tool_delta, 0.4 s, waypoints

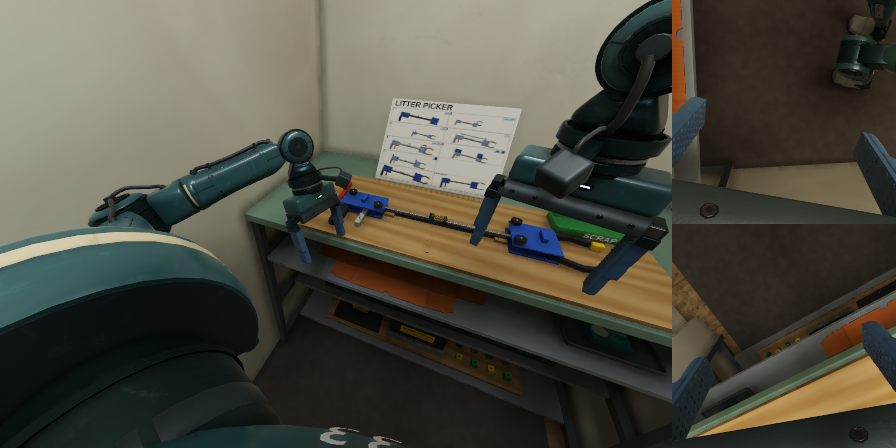R 237 214 219, 0 100 0, -75 0 67, 110. L -26 362 412, 25 94 -25, -60 -6 -80, 110. Base. Head 42 37. Camera 451, 0 60 80, 100 0 0

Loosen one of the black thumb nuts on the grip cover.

R500500500 L540484512498500549500
